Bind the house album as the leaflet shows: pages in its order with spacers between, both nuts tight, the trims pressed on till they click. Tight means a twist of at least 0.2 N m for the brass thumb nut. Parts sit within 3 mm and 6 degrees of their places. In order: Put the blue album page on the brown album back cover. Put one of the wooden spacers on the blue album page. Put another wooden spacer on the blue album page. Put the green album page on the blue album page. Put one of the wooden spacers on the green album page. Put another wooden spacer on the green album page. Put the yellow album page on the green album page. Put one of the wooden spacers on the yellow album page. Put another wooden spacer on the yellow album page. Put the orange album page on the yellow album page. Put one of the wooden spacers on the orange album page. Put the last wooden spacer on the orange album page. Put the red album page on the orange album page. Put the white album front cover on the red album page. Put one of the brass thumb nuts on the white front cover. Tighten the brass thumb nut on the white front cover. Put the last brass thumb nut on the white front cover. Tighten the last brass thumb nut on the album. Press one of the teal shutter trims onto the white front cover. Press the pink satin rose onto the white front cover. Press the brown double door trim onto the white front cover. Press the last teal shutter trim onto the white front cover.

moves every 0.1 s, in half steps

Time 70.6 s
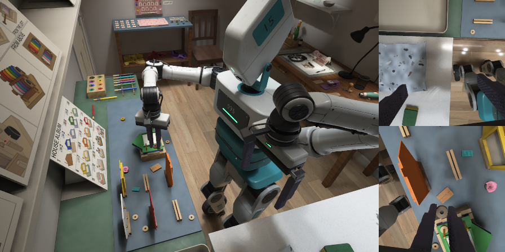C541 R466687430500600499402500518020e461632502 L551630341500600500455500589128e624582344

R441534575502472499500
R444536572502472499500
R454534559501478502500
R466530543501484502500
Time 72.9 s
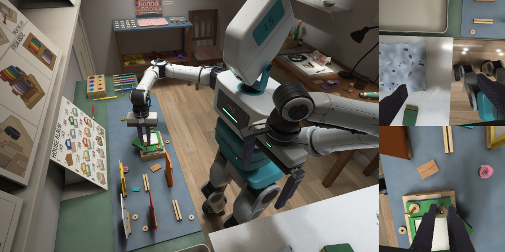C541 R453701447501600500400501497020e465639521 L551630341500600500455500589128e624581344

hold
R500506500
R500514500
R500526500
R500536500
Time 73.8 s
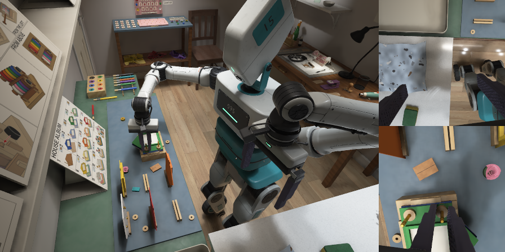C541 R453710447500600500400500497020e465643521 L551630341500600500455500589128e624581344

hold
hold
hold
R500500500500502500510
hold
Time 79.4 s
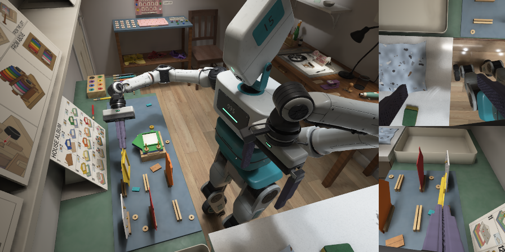C541 R435682422519558421402510484001e470652530 L551630341500600500455500589128e624581344

R525488563484520472500
R524488561486520471500
R522490560486520473500
R521492559486520473500
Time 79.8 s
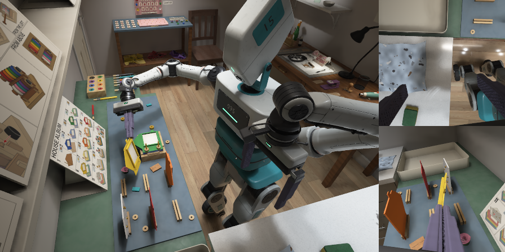C541 R440679436516544412404529498001e481652547 L551630341500600500455500589128e624581344

R522494556486520471500
R521494554484520472500
R518496553484518474500
R517498549486518473500
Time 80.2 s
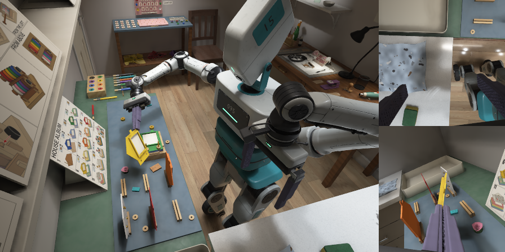C541 R445678448509531405413549507001e493645559 L551630341500600500455500589128e624581344

R516500548486520473500
R517502545484520474500
R516504541484520472500
R512506538486520471500
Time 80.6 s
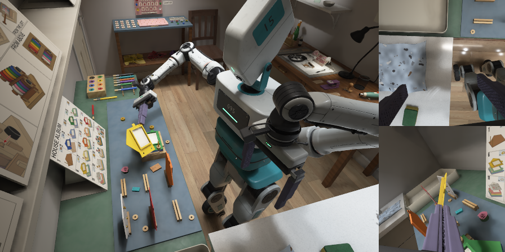C541 R448679458499519402427567514001e502635565 L551630341500600500455500589128e624581344

R511508536486520473500
R512510534484520474500e524480509
R512510532484520474500
R510512528486520473500
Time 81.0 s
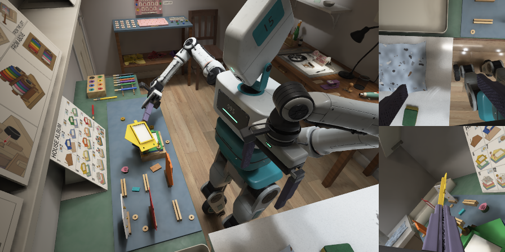C541 R451681465486510402445582516001e508629567 L551630341500600500455500589128e624582344

R510516528486520473500
R509518527484520474500
R510520524484520474500
R512522523486520471500
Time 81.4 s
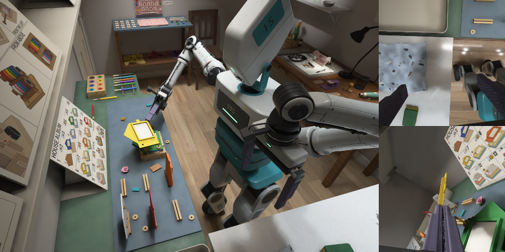C541 R453685471472503404466593513001e510627568 L551630341500600500455500589128e623582344

R515522524486520471500
R519522524486520473500
R522524525487520475500
R527526528484520474500
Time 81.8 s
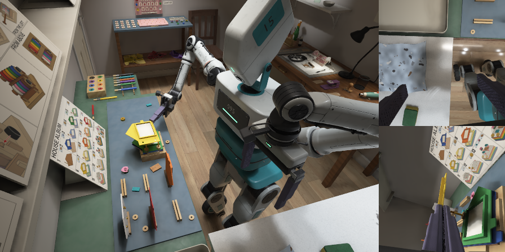C541 R457691477457501410487599507001e511626568 L551630341500600500455500589128e623582344

R528526525485516476500
R525524522490512482500
R519520514494510487500
R509514505
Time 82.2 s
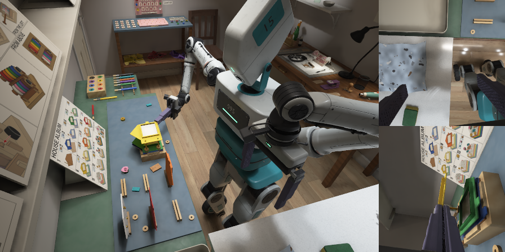C541 R462695481449501414500600501001e510627568 L551630341500600500455500589128e623582344

R503508501
hold
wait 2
R500502500
R500506500498500501500
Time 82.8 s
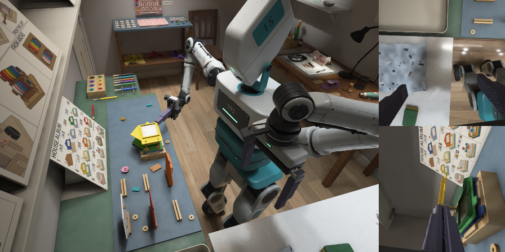C541 R462696481449501414500600501001e510628568 L551630341500600500455500589128e623582344

R500512500
R500516500
R500518500
R500518500
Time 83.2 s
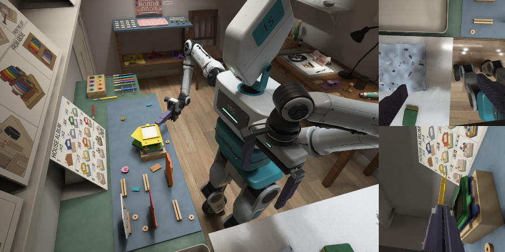C541 R462700481449500414500600500001e508631567 L551630341500600500455500589128e623582344

R500520500
R500520500
R500516500
R500510500
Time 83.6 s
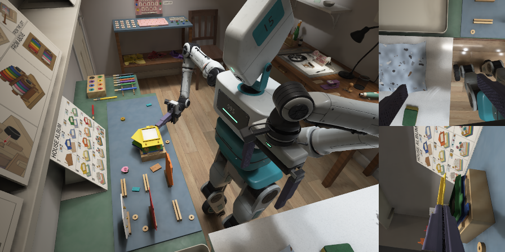C541 R462703481449499414500600499001e506635567 L551630341500600500455500589128e623582344

R500506500
hold
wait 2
R501502502
R502502504
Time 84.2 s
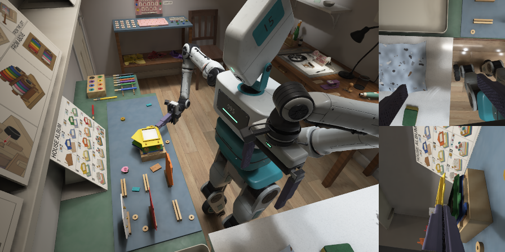C541 R462704481449499414500600499001e506635567 L551630341500600500455500589128e624582344

R500502504
R497502503
R496500500
R497500497
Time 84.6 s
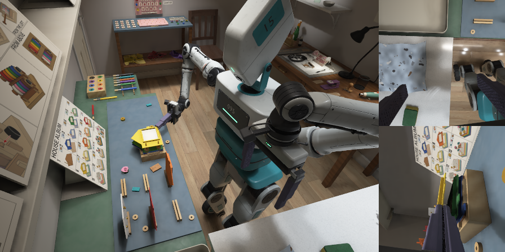C541 R462704482449500414500600499001e506635567 L551630341500600500455500589128e624582344

R500498496
hold
R504500498
R504500500
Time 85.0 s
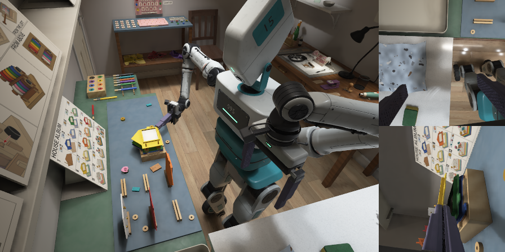C541 R462704481449500414500600500001e506635567 L551630341500600500455500589128e623582344

hold
R498500501
hold
hold
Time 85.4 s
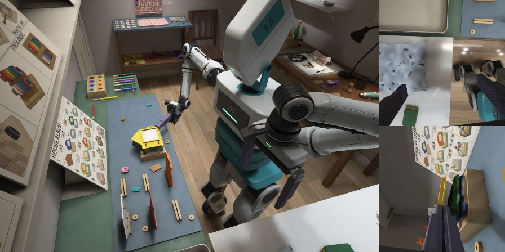C541 R462704481449500414500600500001e506635567 L551630341500600500455500589128e623582344

hold
R498500501501500502500
R498502501503502503500
R500508500505502502500
R500510500508500503500
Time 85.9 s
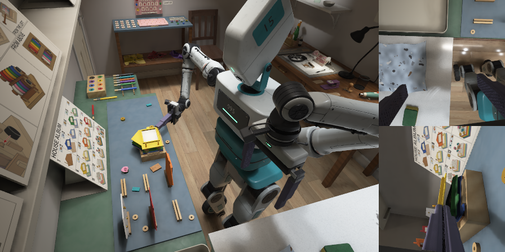C541 R462705481448502415499600503001e506635567 L551630341500600500455500589128e623582344

R500508500508500503500
R500504500
R500504500
hold
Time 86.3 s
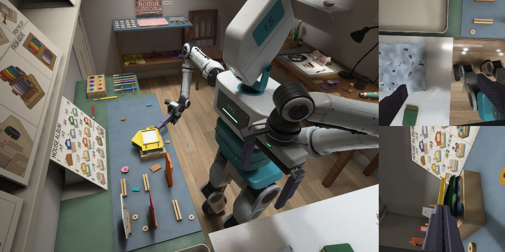C541 R462706481448503415497600506001e506635567 L551630341500600500455500589128e623582344

hold
hold
R500500500502500499511
hold
hold
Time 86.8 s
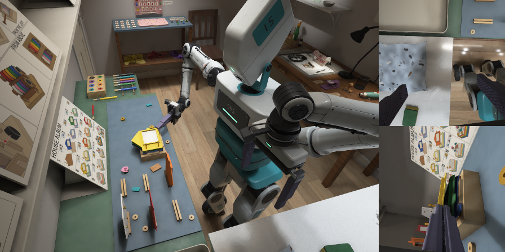C541 R462707481448504415498600507001e506634567 L551630341500600500455500589128e623582344

hold
hold
hold
R501500502
R501500508
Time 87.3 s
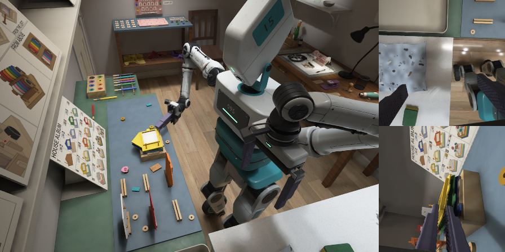C541 R462706482448504415498600506012e506634567 L551630341500600500455500589128e623582344

R500500515
R501500522
R503498523
R503500516
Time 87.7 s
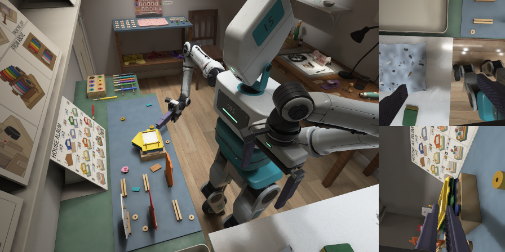C541 R463706486448504415498600507012e507633567 L551630341500600500455500589128e623582344

R499500509
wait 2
R500500500
hold
R500496500500500500524
